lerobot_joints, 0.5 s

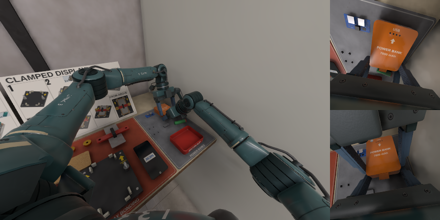R joints 67 -11 -62 60 54 -64 -2, 551 215 17, 30 56 -77, 89 -46 1, 80. L joints 98 36 -104 59 -59 87 -97, 561 235 40, -16 -31 -94, 89 -46 0, 79. Torso joints 313. Base. Head 25 36. Camera 109 38 396, 74 35 -58, 43 -90 0
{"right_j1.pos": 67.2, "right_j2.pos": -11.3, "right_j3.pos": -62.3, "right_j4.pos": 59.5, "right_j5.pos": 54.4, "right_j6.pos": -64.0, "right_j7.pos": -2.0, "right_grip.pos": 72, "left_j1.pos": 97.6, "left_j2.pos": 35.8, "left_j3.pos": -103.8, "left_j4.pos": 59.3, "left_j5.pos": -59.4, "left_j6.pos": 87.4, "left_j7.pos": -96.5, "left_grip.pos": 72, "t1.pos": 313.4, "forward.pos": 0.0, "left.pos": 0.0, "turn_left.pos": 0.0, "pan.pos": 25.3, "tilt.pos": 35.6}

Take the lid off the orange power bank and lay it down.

{"right_j1.pos": 67.1, "right_j2.pos": -11.3, "right_j3.pos": -62.3, "right_j4.pos": 59.5, "right_j5.pos": 54.4, "right_j6.pos": -63.9, "right_j7.pos": -2.0, "right_grip.pos": 61, "left_j1.pos": 98.6, "left_j2.pos": 35.9, "left_j3.pos": -103.4, "left_j4.pos": 59.0, "left_j5.pos": -59.1, "left_j6.pos": 88.7, "left_j7.pos": -96.4, "left_grip.pos": 61, "t1.pos": 313.5, "forward.pos": -0.1, "left.pos": -0.1, "turn_left.pos": 0.0, "pan.pos": 25.2, "tilt.pos": 35.5}
